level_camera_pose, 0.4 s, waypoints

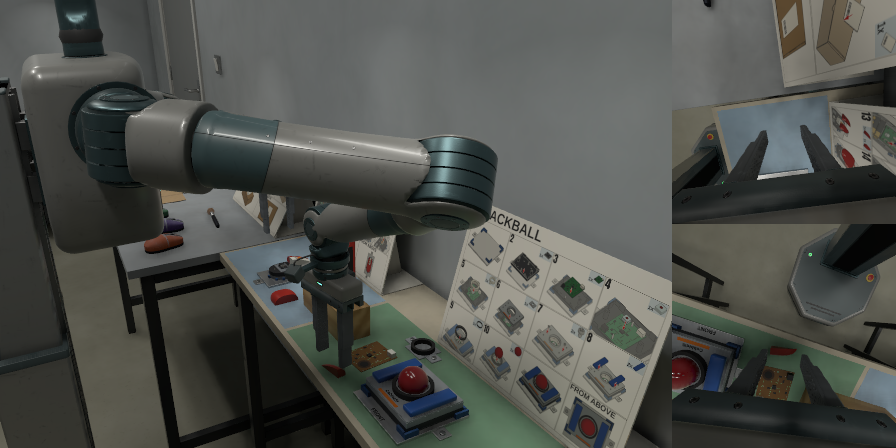R -23 617 929, 0 100 0, -60 0 80, 60. L -178 585 1510, 0 100 0, 89 0 45, 60. Base. Camera 656, -1 36 93, 100 3 0
R494654482500600500440500580060 L455646628500600500589500545060 B500500500

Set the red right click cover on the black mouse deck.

R494661482500600500439500579060
